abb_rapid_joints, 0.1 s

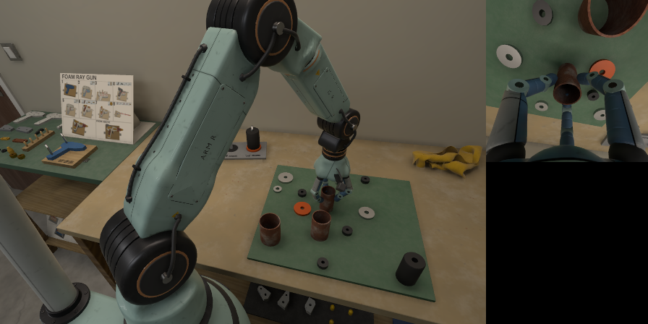R joints 33 32 106 5 37 -114, 401 -269 67, 0 0 -100, 22 98 0, 35, tips 0 -25 146, 22 13 146, -22 12 146. Torso joints 300. Base. Camera -204 -253 664, 73 29 -62, 30 -95 -9
MoveAbsJ [33.0,32.3,105.7,5.3,36.7,-114.3], vmax, fine, tool0;
g_MoveTo 34.8;
Set_thumb [0.0,-25.2,146.0];
Set_index [22.5,13.1,146.3];
Set_middle [-21.6,12.4,145.8];
Set_torso [300.0];
Set_base [0.0,0.0,0.0];

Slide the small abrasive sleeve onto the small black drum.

MoveAbsJ [33.0,32.0,105.7,5.2,37.0,-114.3], vmax, fine, tool0;
g_MoveTo 19.9;
Set_thumb [0.0,-14.0,141.8];
Set_index [8.2,4.8,139.9];
Set_middle [-8.8,5.1,139.9];
Set_base [-0.1,-0.2,0.0];
